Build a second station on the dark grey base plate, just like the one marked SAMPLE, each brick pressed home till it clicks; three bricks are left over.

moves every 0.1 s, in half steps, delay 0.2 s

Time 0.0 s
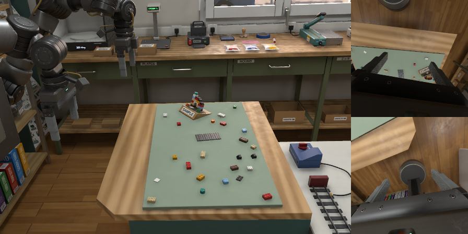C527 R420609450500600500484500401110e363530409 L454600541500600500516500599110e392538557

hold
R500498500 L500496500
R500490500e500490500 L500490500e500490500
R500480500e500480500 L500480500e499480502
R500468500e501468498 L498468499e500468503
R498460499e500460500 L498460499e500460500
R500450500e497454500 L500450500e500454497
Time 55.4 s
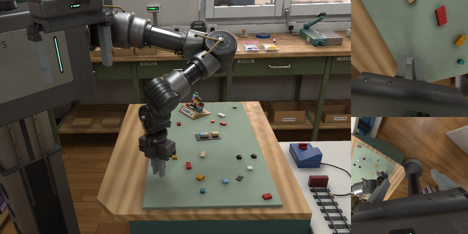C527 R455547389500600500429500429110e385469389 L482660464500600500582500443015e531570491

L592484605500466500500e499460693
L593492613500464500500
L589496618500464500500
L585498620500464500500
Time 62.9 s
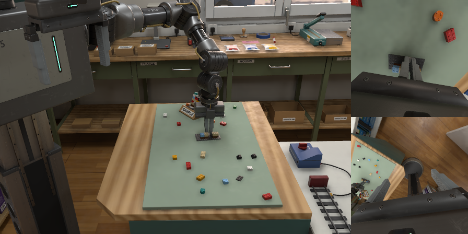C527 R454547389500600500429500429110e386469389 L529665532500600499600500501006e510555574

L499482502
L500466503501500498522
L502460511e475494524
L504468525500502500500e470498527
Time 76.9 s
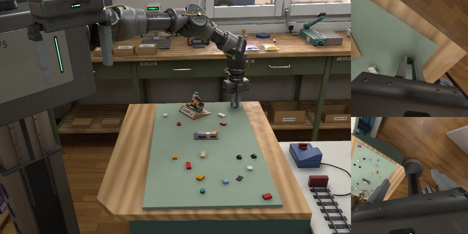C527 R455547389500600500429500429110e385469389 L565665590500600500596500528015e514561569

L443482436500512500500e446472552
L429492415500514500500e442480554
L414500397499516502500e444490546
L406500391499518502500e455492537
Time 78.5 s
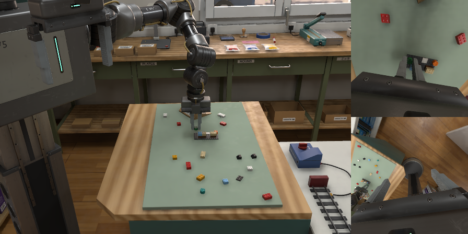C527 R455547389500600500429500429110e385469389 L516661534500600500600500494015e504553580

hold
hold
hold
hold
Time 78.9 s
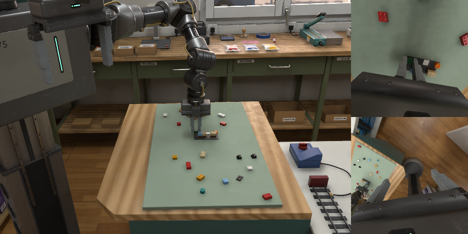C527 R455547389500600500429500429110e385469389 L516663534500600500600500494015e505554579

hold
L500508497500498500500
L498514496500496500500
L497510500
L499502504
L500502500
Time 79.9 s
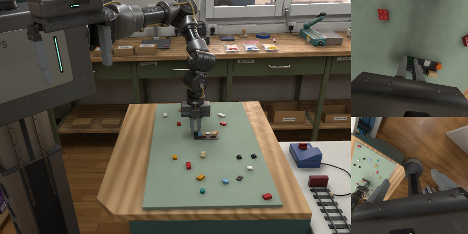C527 R455547389500600500429500429110e385469389 L516665533500600500600500496015e506554578

L502502497
L500508497
L498514499
L497520500
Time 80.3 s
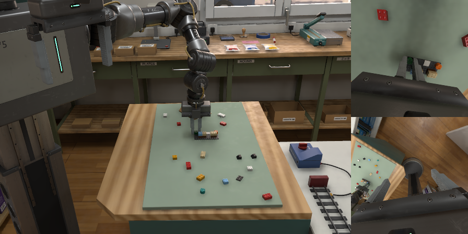C527 R455547389500600500429500429110e385469389 L516665533500600500600500496015e506554578

L499524502500500503500
L499524502
L499524502498500503500
L499524502496500502500
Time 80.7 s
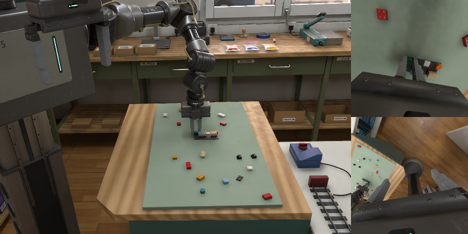C527 R454547389500600500429500429110e385469389 L516665533500600500600500496015e506554578

hold
hold
hold
L500512500
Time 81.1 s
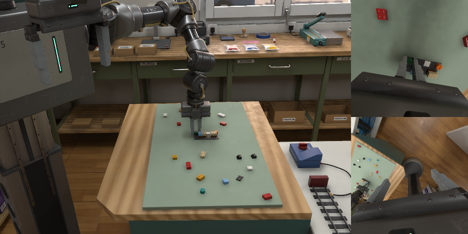C527 R454547389500600500429500429110e385469389 L516665533500600499600500496015e506554578

L500502500502500501514
L500500500502500501507
hold
hold
L497496500
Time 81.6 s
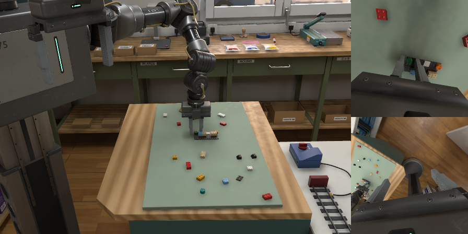C527 R455547389500600500429500429110e385469389 L516665533500600500600500496022e506555578

L497480500
L499466502500500500506
L492464511500498500500e471492523
L481472523500496500500e463492530
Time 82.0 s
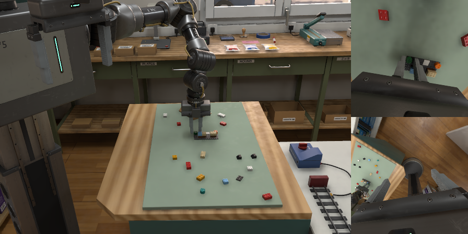C527 R455547389500600500429500429110e385469389 L516663533500600500600500496022e505554579

L461484546500490500500e445488544
L446494567500486500500e431482553
L433504580500484500500e418482557
L437510578500486500500e420480548
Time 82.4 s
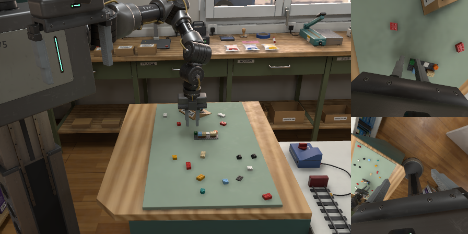C527 R455547389500600500429500429110e385469389 L510658542500600500600500502028e494551588

L449514562500488500500e439490535
L469514539500492500500
L485512517
hold
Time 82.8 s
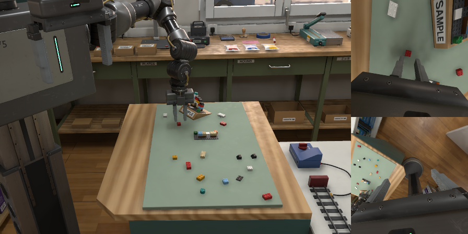C527 R455547389500600500429500429110e385469389 L500660553500600500600500510028e483549595

L500502500
hold
hold
hold
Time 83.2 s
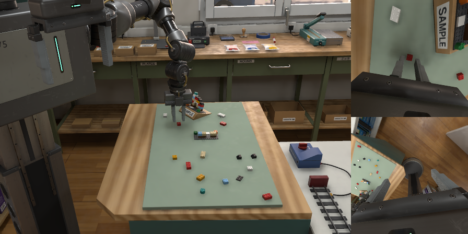C527 R455547389500600500429500429110e385469389 L499661555500600500599500510028e481548595

hold
hold
L500508500
L500516500500498500500
L500520500
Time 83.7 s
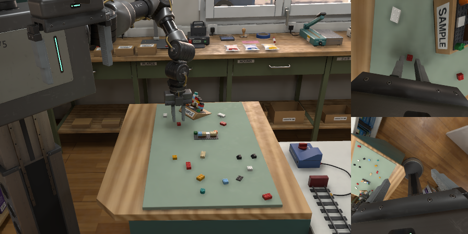C527 R455547389500600500429500429110e385469389 L499661555500600500599500511028e481548596

L500518500
L500514500
L498508499500500500479
hold
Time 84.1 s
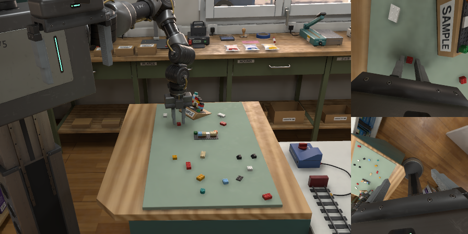C527 R455547389500600500429500429110e385469389 L499665555500600500599500511028e483550594

hold
hold
L500498500
L503484500
L506468495
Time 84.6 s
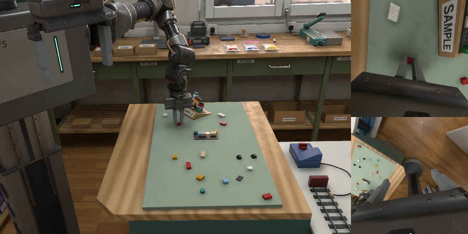C527 R455547389500600500429500429110e385469389 L499666555500600500599500511015e484550594

L520454483500502500500
L539450467500504500500
L564458448500508500500e545508476
L585472431500512500500e574518457
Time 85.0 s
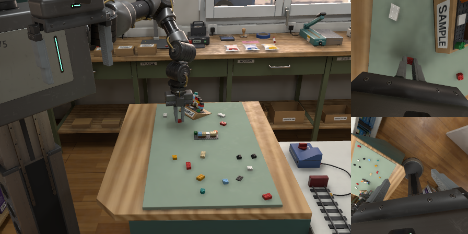C527 R455547389500600500429500429110e385469389 L501661553500600500599500511015e483548595

L603486417500514500500e595526438
L609498414502514501500e602526426
L598506421501512498500
L579512437501510498500
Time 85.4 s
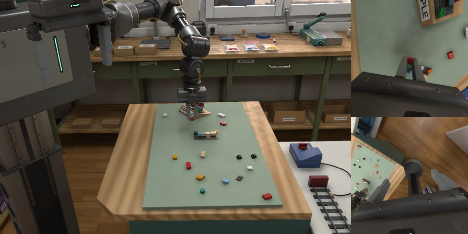C527 R455547389500600500429500429110e385469389 L515654541500600499600500504015e495550588

L553514455
L533516472500504500500
L517514487
L505512496
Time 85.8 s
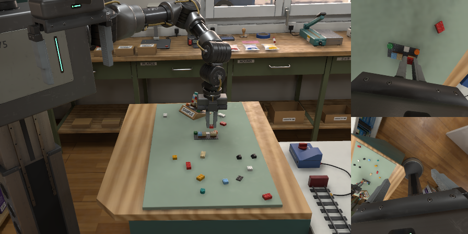C527 R455547389500600500429500429110e385469389 L532656528500600500600500497015e510555574

hold
L499502502
hold
hold
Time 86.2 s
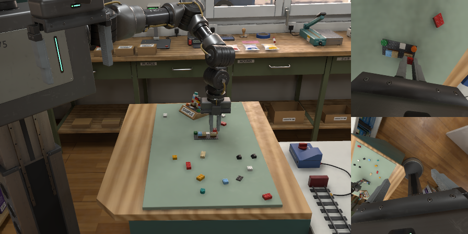C527 R455547389500600500429500429110e385469389 L534659526500600500600500496015e512555572

hold
hold
L498500499
hold
hold
L500500500
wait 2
L498502503498498499500
L496506502
L497510500
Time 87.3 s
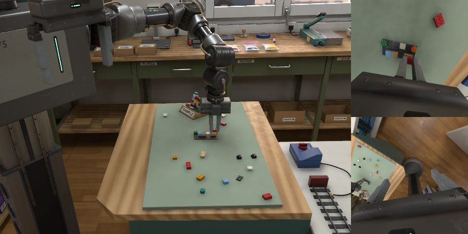C527 R455547389500600500429500429110e385469389 L534659526500600500600500496015e512555572

L500508500
L502502504
hold
L500502497
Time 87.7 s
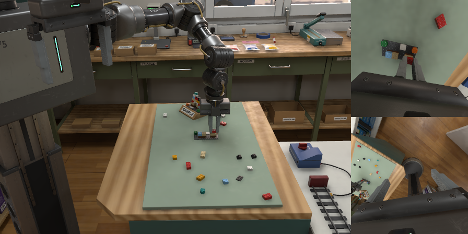C527 R455547389500600500429500429110e385469389 L533660527500600500600500497015e512556572

hold
L497500500
hold
L497500498
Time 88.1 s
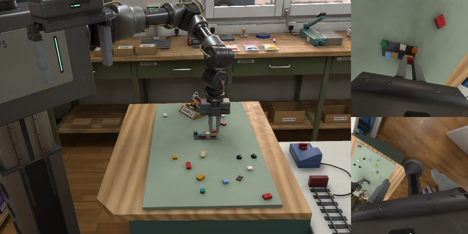C527 R455547389500600500429500429110e385469389 L533660527500600500600500497015e512556572

L498504493
L501508496
L503514500502500501500
L503522500
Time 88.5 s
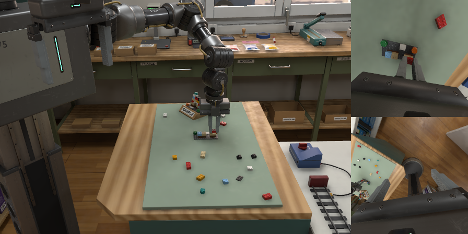C527 R455547389500600500429500429110e385469389 L533660527501600500600499497015e512556572

L502522501
L502522501496500502500
hold
hold
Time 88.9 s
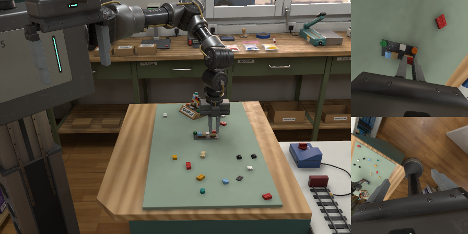C527 R454547389500600500429500429110e385469389 L533660527501600501600500497015e512556571

hold
hold
L500512500500500500500
L500502500501500498514
L500500500501500498507
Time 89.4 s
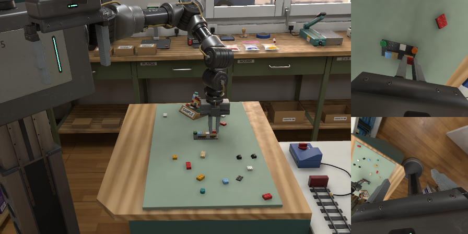C527 R454547389500600500429500429110e385469389 L533661527500600499600500497015e512556572

hold
L499500502500500500500
L499496502
L499480502500502500500
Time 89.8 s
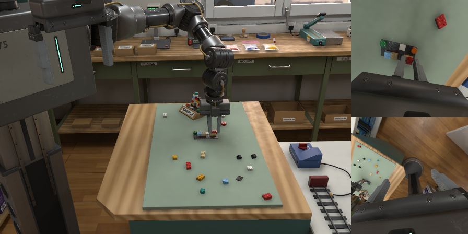C527 R455547389500600500429500429110e385469389 L533661527501600500600499497022e512556572

L500462503500506500506
L504460511500518500500
L507468520500532500500
L509482534500552500500
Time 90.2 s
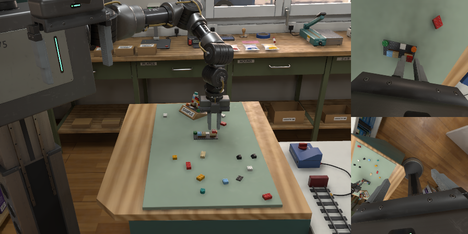C527 R455547389500600500429500429110e385469389 L533655528500600500600500492028e509554575

L511494546500570500500
L516500556500586500500
L520502560500592500500e476496522
L520500564500596500500e476498522
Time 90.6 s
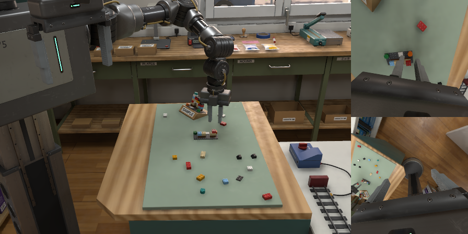C527 R455547389500600500429500429110e385469389 L535653535500600500591500458028e506553578

L520500564501598498500e477498521
Re500498500 L519502561501598498500e481494516
L516510562501598498500e489494512
L518518563500596500500e494496508
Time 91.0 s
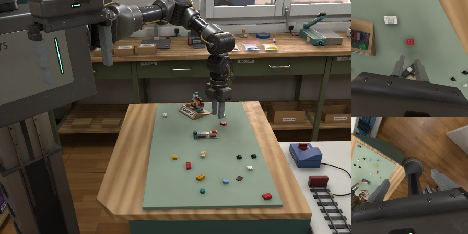C527 R455547389500600500429500429110e385470389 L539653547500600500547500412028e502552582

L520522564500598500500e498498503
L519524561500596500500
L516522559500594497500
L515520553500582497500
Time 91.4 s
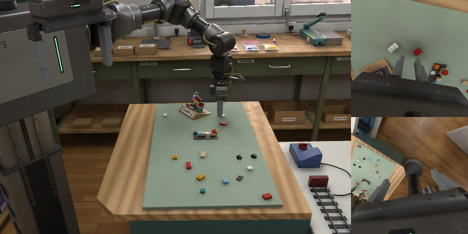C527 R455547389500600500429500429110e385469389 L543656559499600500483500401028e500551583

L512518544501568498500
L510514527500546500500
L505510516500530500500
hold
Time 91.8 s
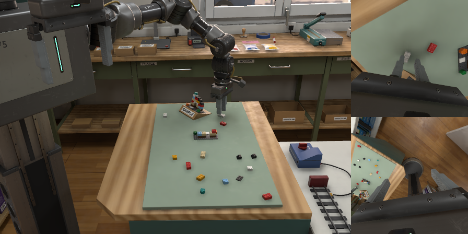C527 R455547389500600500429500429110e385469389 L546661569500600500436500423028e501551583

L500502503
hold
L500500500500500500500
hold
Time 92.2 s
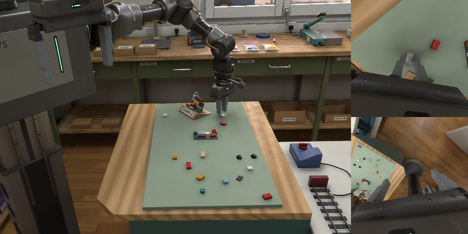C527 R455547389500600500429500429110e385469389 L547662570500600500430500429028e502551582

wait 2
L497506500
L497514500500498500500
L497520500
L500518500
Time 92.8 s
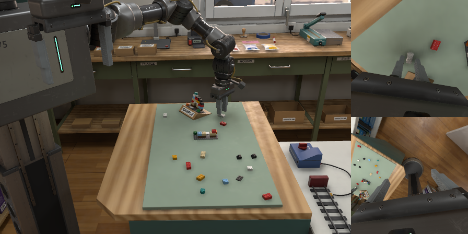C527 R455547389500600500429500429110e385469389 L547662571500600500430500429028e502551582

L500512500
L501506498501500498479
L500502500
hold
